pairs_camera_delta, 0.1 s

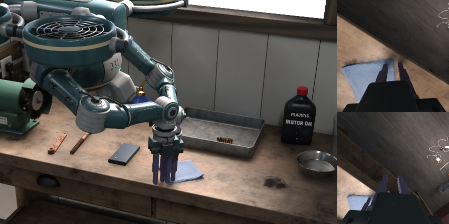R -21 200 1659, -6 91 40, -95 7 -31, 25. L -2 220 1887, -7 91 40, -95 6 -32, 26. Camera 1861, 2 -91 -42

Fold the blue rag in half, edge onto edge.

R: position x=+0 y=+0 z=+0 | L: position x=+1 y=+1 z=+1 rotation rx=-0.1 ry=-0.3 rz=+0.1 grip=-3
